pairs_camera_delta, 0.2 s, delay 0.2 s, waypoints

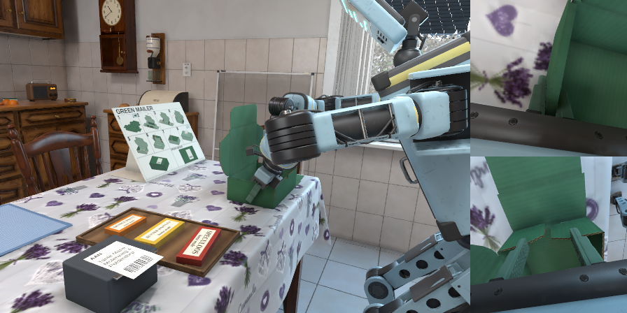R 159 22 1236, -4 97 24, 90 14 -41, 64. L 52 130 1034, -47 78 42, 43 -21 88, 10. Base. Camera 394, 3 -97 -24

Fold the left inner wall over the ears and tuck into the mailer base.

R: position x=+1 y=-26 z=-8 rotation rx=+0.6 ry=-0.8 rz=-0.1 grip=+1 | L: position x=-5 y=+20 z=+3 rotation rx=+0.4 ry=-0.6 rz=+0.2 grip=-3 | base forward=+0 left=+0 turn_left=+0.0
